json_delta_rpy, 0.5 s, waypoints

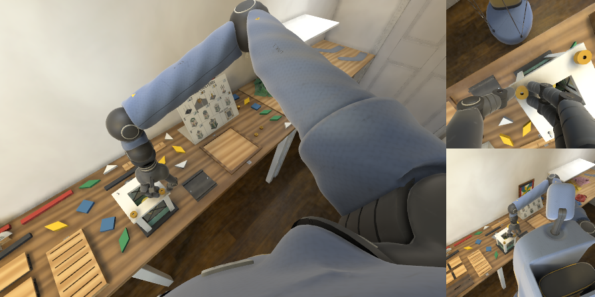R 551 51 208, 0 0 -100, 21 98 0, 22, tips 0 -22 175, 15 22 177, -15 23 177. Base. Camera 128 -35 902, 58 -26 -77, -40 -91 0

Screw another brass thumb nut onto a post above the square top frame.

{"arm": {"position": {"x": 1.3, "y": 0.8, "z": 0.2}, "rotation": {"roll": -0.2, "pitch": 0.4, "yaw": 54.5}, "grip": 0.17, "thumb": {"thumb_x": 0.0, "thumb_y": -3.3, "thumb_z": 1.3}, "index": {"index_x": 0.0, "index_y": 1.6, "index_z": 1.0}, "middle": {"middle_x": 0.0, "middle_y": 0.6, "middle_z": 0.4}}}
